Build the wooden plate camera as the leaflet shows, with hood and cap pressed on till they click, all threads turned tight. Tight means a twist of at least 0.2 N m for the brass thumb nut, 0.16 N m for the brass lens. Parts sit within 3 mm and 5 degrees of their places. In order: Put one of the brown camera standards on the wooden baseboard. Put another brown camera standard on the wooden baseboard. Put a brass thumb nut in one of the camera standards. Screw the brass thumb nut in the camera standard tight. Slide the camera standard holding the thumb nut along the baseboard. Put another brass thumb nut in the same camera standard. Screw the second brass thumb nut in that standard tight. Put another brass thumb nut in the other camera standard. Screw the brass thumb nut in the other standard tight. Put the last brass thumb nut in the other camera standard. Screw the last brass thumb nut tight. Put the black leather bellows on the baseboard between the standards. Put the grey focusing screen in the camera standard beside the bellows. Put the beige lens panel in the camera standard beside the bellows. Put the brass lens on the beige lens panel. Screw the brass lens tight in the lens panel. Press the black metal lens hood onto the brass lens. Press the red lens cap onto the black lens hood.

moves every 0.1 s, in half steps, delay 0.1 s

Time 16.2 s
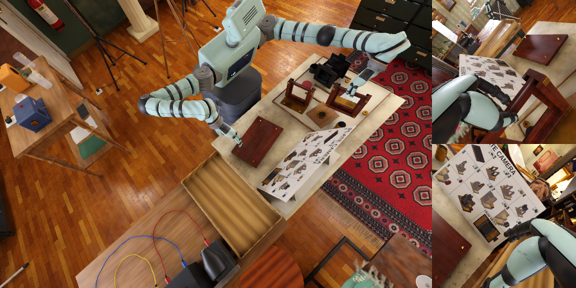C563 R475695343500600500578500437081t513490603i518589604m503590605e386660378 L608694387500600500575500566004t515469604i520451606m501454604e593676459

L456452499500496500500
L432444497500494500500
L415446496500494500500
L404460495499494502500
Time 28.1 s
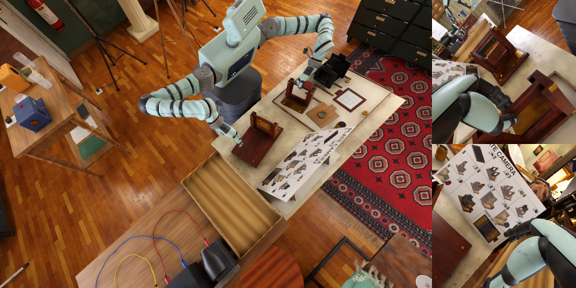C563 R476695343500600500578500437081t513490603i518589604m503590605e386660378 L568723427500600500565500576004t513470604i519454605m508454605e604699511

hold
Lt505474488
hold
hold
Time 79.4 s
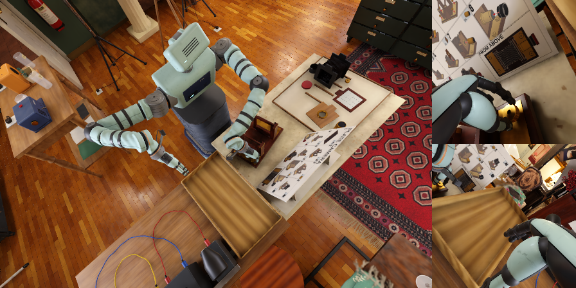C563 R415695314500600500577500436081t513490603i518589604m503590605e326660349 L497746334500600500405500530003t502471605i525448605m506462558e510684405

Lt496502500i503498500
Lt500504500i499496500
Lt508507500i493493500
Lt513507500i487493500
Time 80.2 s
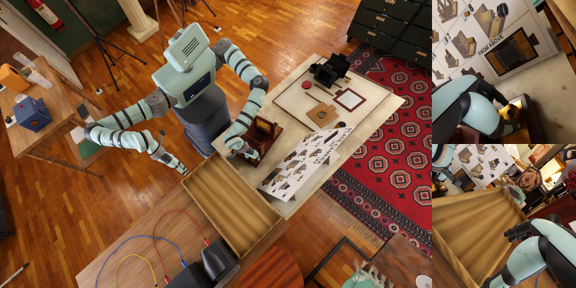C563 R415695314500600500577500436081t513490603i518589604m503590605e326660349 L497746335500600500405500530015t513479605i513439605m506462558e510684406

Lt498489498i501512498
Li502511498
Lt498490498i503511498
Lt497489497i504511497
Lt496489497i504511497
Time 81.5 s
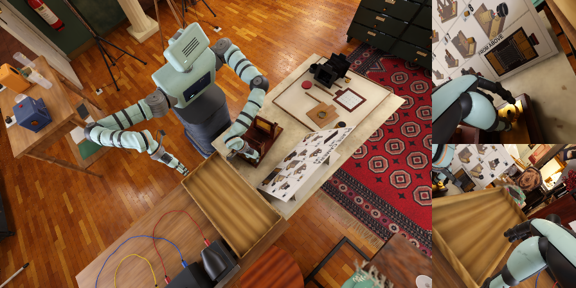C563 R415695314500600500577500436081t513490603i518589604m503590605e326660349 L497746334500600500405500530004t501471605i525447606m506462558e510684406

Lt505506500i496494500
Lt512507500i489493500
Lt515506500i486494500
Lt511502499i489499499
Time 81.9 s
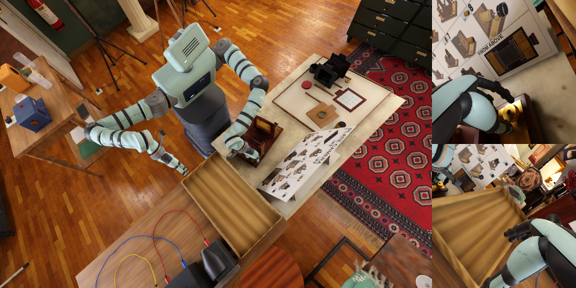C563 R415695314500600500577500436081t513490603i518589604m503590605e326660349 L497746335500600500405500530011t503475605i522441606m506462558e510685406

Lt506496499i495505499
Lt502490498i500511498
Lt501488498i502512498
Lt498490498i502511498
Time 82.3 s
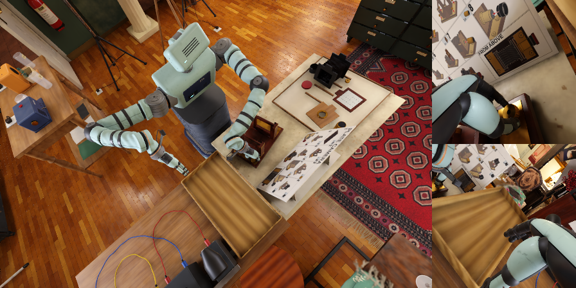C563 R415695314500600500577500436081t513490603i518589604m503590605e326660349 L497746335500600500405500530011t514476604i512442605m506462558e510684406

hold
Lt497490497i503511497
Lt496489497i504511497
Lt496488497i505512497
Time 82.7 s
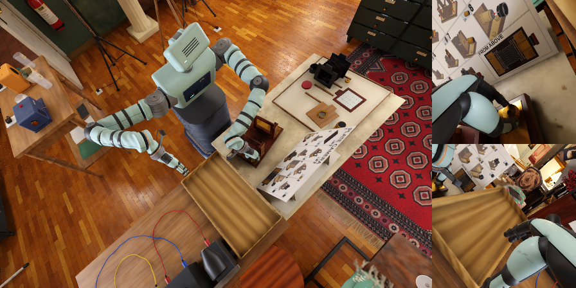C563 R415695314500600500577500436081t513490603i518589604m503590605e326660349 L497746334500600500404500530010t512475605i513443605m506462558e510684405

Lt497487498i504512497
Lt498486498i503513497
L499496504500502500500
Lt501487498i500512497
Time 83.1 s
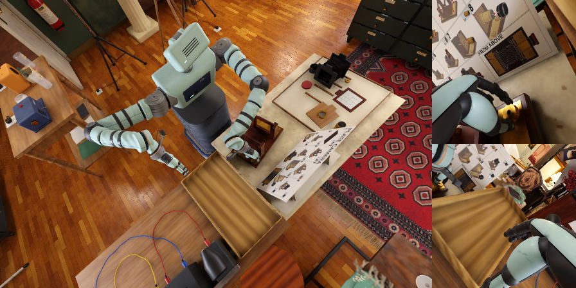C563 R415695314500600500577500436081t513490603i518589604m503590605e326660349 L497746334500600500404500530006t504473605i521445605m506462558e510684405

Lt496499500i503502500
Lt495502500i505500500
Lt496503500i503498500
Lt501505500i498495500
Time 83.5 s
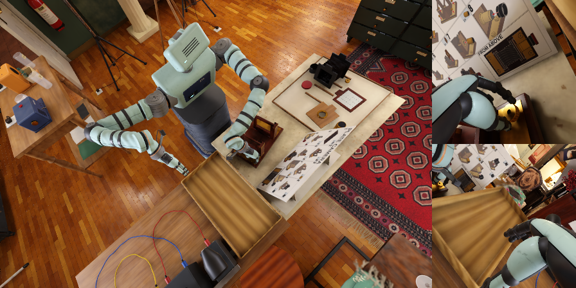C563 R415695314500600500577500436081t513490603i518589604m503590605e326660349 L497746335500600500405500530003t499471605i526447605m506462558e511684406

Lt509507500i491493500
Lt514507500i486493500
Lt514504500i488497500
Lt508499499i493502499
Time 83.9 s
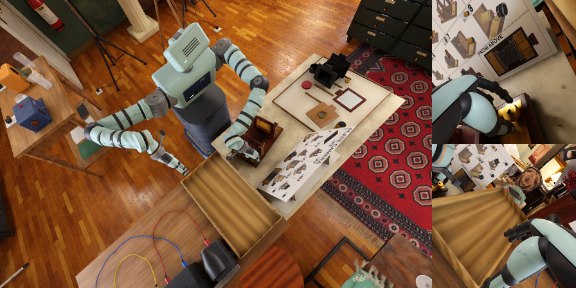C563 R415695314500600500577500436081t513490603i518589604m503590605e326660349 L497746335500600500405500530013t506477605i519440606m506462558e511684406

Lt504492499i498509499
Lt501488498i501512498
Lt498489498i501512498
Li502511498
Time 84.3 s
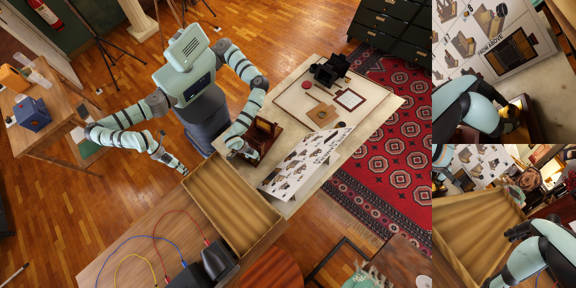C563 R415695314500600500577500436081t513490603i518589604m503590605e326660349 L497746335500600500405500530010t514475605i513442605m506462558e511684406

Lt497490497i503511497
Lt497489497i504512497
Lt497489497i505512497
Lt497488498i505513497
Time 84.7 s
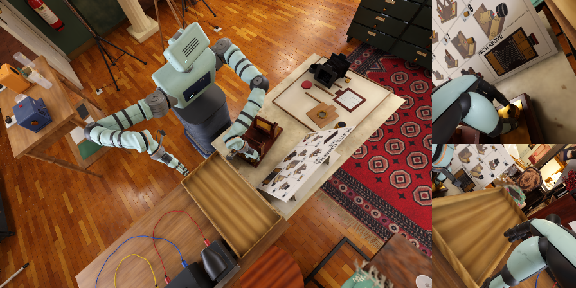C563 R415695314500600500577500436081t513490603i518589604m503590605e326660349 L497746335500600500405500530009t510474605i515442606m506462558e511684406

Lt497487498
Lt499487498i502513497
Lt501487498i500513497
Lt497498500i503503500
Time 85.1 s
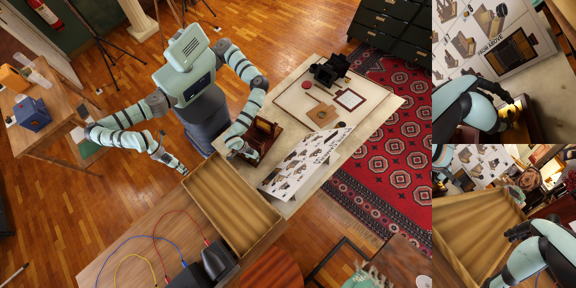C563 R415695314500600500577500436081t513490603i518589604m503590605e326660349 L497746335500600500405500530004t503471604i524446605m506462558e511684406

Lt495501500i503500500
Lt495502500i503499500
L500498503t499504500i500497500
Lt506507500i494494500
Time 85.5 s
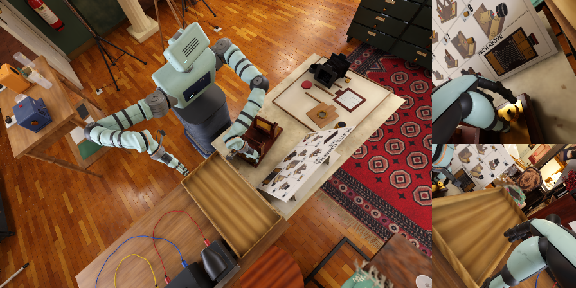C563 R415695314500600500577500436081t513490603i518589604m503590605e326660349 L497746335500600500405500530005t497472604i528446606m506462558e511684406

Lt513508500i488493500
Lt515506500i486494500
Lt511501499i491500499
Lt505494499i496506499
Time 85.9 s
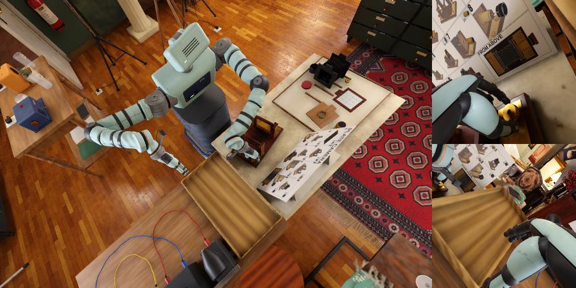C563 R415695314500600500577500436081t513490603i518589604m503590605e326660349 L497746335500600500405500530015t511479605i515439606m506462558e511685406

Lt502489498i500511498
Lt500488498i501512498
Lt498490498
Lt497490498i503511498
Lt497490497i504512497
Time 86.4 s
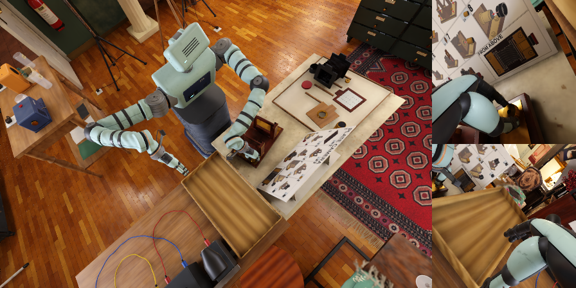C563 R415695314500600500577500436081t513490603i518589604m503590605e326660349 L497746335500600500405500530010t513475605i512442605m506462558e511685406

Lt496489497i504512497
Lt496488498i504512497
Lt497487498i504513497
Lt498486498i503513497
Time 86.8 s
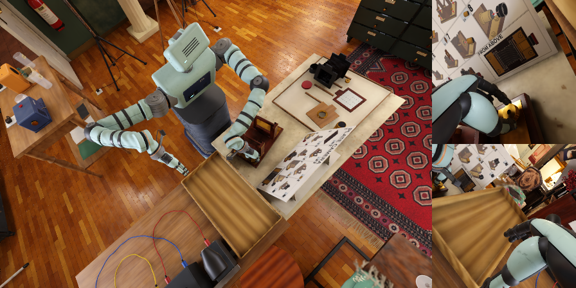C563 R415695314500600500577500436081t513490603i518589604m503590605e326660349 L497746335500600500405500530009t507474605i518443606m506462558e511685406

Lt499486498i501513497
Li499513497
Lt496499500i503502500
Lt495502500i504499500
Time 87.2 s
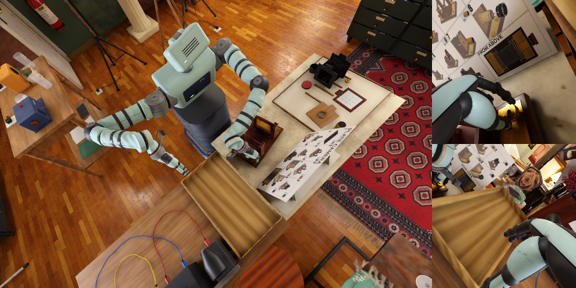C563 R415695314500600500577500436081t513490603i518589604m503590605e326660349 L497746335500600500405500530003t501470605i524447606m506462558e511685406

Lt497504500i502497500
Lt503506500i497495500
Lt510508500i490493500
Lt515507500i486494500
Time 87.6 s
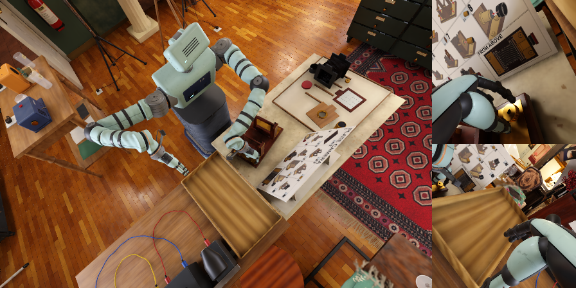C563 R415695314500600500577500436081t513490603i518589604m503590605e326660349 L497746335500600500405500530008t500474605i525443606m506462558e511685406

Lt513503499i489498499
Lt507497499i494504499
Lt503491498i499509498
Lt501488498i501512498
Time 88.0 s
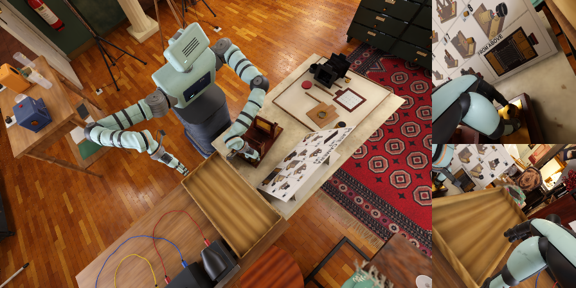C563 R415695314500600500577500436081t513490603i518589604m503590605e326660349 L497746335500600500405500530012t514477604i512441605m506462558e511685406

Lt498490498
Li502511498
Lt497490498i503511498
Lt497489498i504512497
Lt496488498i505512497
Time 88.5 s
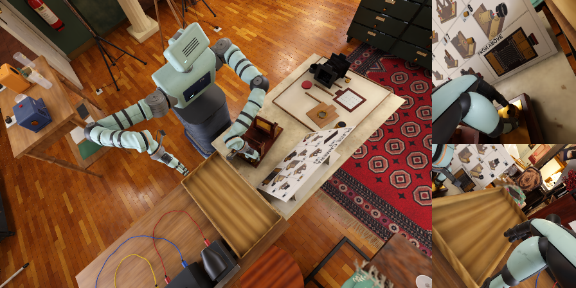C563 R415695314500600500577500436081t513490603i518589604m503590605e326660349 L497746335500600500405500531010t512475604i513442605m506462558e511685406

Lt496487498i504513497
Lt497487498i503513497
Lt499486498i502514497
hold
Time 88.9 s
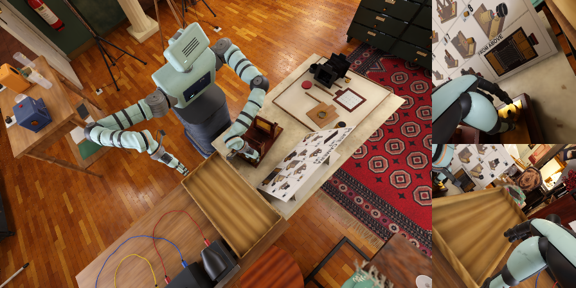C563 R415695314500600500577500436081t513490603i518589604m503590605e326660349 L497746335500600500405500530007t505473605i521444606m506462558e511684406

Lt497498499i503503499
Lt495501500i503500500
Lt496502500i503498500
Lt500504500i499496500
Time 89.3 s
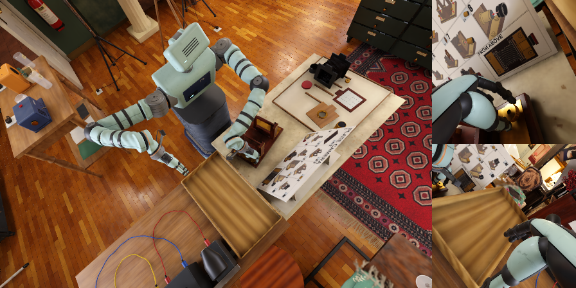C563 R415695314500600500577500436081t513490603i518589604m503590605e326660349 L497746335500600500405500530004t500471605i526447605m506462558e511685406

Lt508507500i493493500
Lt513507500i487493500
Lt514506500i487495500
Lt509500499i491501499
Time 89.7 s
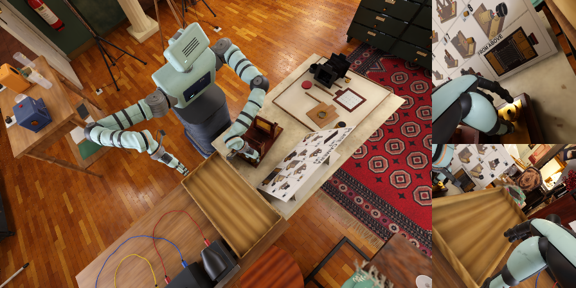C563 R415695314500600500577500436081t513490603i518589604m503590605e326660349 L497746335500600500405500530013t505477605i521440606m506462558e511685406

Lt504493499i497508499
Lt501488498i500512498
Lt499489498i502512498
Lt498490498
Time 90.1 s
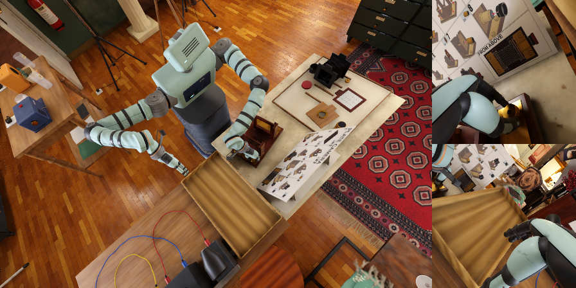C563 R415695314500600500577500436081t513490603i518589604m503590605e326660349 L497746335500600500405500530010t514475605i512442605m506462558e511685406

Lt498490497i503511497
Lt497490497i504511497
Lt496489497i504512497
Lt496488498i504512497
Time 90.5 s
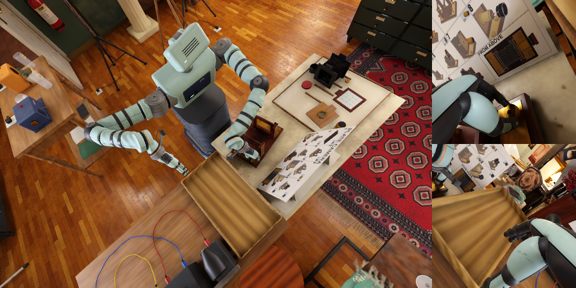C563 R415695314500600500577500436081t513490603i518589604m503590605e326660349 L497746335500600500405500530009t511475605i515443605m506462558e511685406

Lt497487498i503513497
Lt498487498i502513497
Lt500487498i501513497
Lt496497500i503504500
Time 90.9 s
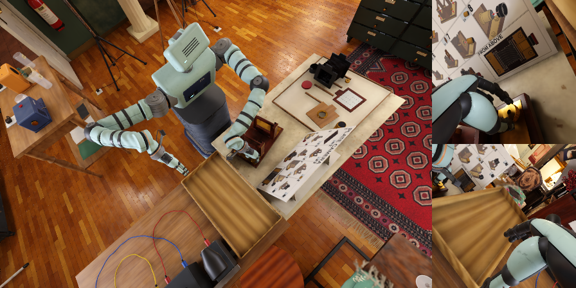C563 R415695314500600500577500436081t513490603i518589604m503590605e326660349 L497746335500600500405500530006t504472605i521445606m506462558e511684406

Lt496499500i504501500
Lt495501500i504499500
Lt498503499i501497499
Lt505507500i496494500
